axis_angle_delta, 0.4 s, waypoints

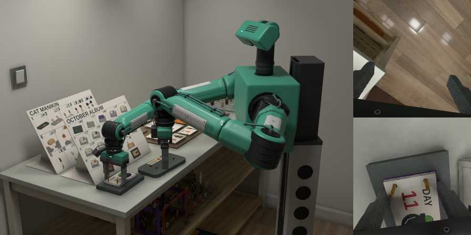R 661 128 41, 1 1 -100, 86 -52 0, 73. L 457 407 252, 0 0 -100, 0 100 0, 110. Base. Camera 453 1839 876, -2 -95 -32, -100 2 0

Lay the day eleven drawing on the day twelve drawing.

right position: 0.0 0.0 0.0; gripper: 8.8
left position: 0.0 0.0 0.0; rotation: 0.90 -0.44 0.04 0.1
base: 0.0 0.0 0.0
